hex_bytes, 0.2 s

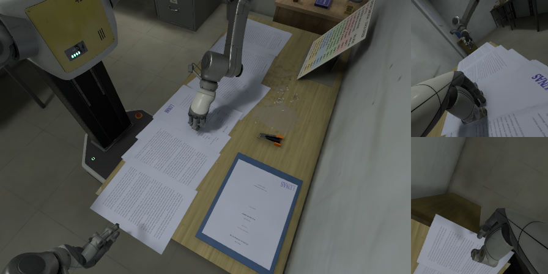R -261 715 122, 56 35 75, -24 94 -25, 15, tips 15 29 134, 16 73 136, 7 47 80, -11 43 71. L -33 743 525, -2 100 -5, 39 5 92, 9, tips 16 -38 135, 25 -63 135, 7 -63 135, -11 -43 71. Base. Camera 761, 0 85 53, 100 0 0

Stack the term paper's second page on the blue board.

8258C97BE9A17307B5DCA800800800800800800800800800800800800800800800800800800E65800800800800800800800800800800800800800800800
